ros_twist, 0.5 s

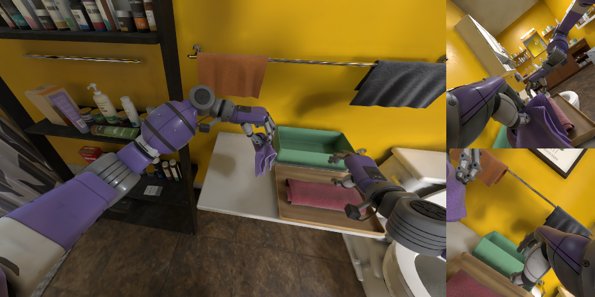R 508 -285 159, 55 0 -84, 84 1 55, 44, tips 15 17 124, 24 76 125, 6 77 125, -10 40 66. L 534 -58 232, 2 -54 -84, -3 84 -54, 5, tips 20 -34 125, 24 -54 126, 6 -53 125, -10 -43 56. Base. Head 9 45. Camera 172 16 534, 70 11 -70, 16 -99 0

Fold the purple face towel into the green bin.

right_twist: {linear: {x: 0.000, y: 0.000, z: 0.000}, angular: {x: 0.00, y: 0.00, z: 0.00}}
right_gripper: {position: 0.044}
right_thumb: {thumb_x: 0.000, thumb_y: 0.000, thumb_z: 0.000}
right_index: {index_x: 0.000, index_y: 0.000, index_z: 0.000}
right_middle: {middle_x: 0.000, middle_y: 0.000, middle_z: 0.000}
right_ring: {ring_x: 0.000, ring_y: 0.000, ring_z: 0.000}
left_twist: {linear: {x: 0.000, y: 0.000, z: 0.000}, angular: {x: 0.00, y: 0.00, z: 0.00}}
left_gripper: {position: 0.000}
left_thumb: {thumb_x: 0.000, thumb_y: 0.000, thumb_z: 0.000}
left_index: {index_x: 0.000, index_y: 0.000, index_z: 0.000}
left_middle: {middle_x: 0.000, middle_y: 0.000, middle_z: 0.000}
left_ring: {ring_x: 0.000, ring_y: 0.000, ring_z: 0.000}
cmd_vel: {linear: {x: 0.086, y: -0.125}, angular: {z: 0.000}}
head: {pan: 0.00, tilt: 0.00}
